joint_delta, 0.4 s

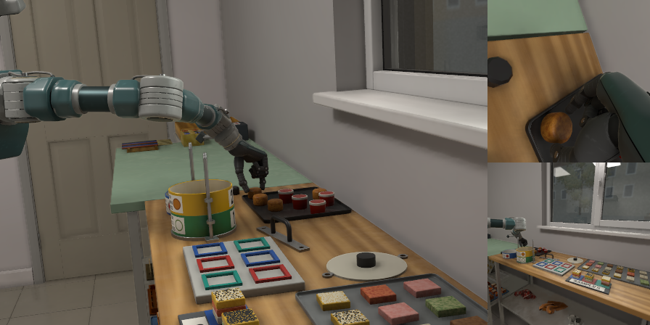R joints 87 67 -103 92 52 -57 44, 586 -409 878, -10 -26 -96, 99 -15 -6, 26, tips 15 18 124, 15 76 126, 6 43 73, -10 40 65, -21 39 59. Torso joints 681. Base. Camera -713 -1540 1272, 73 66 -18, 66 -75 -7

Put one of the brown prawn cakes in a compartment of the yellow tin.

R494497499498495504506496t500503500i500495500m500500502r500500501l500500501 B500500500
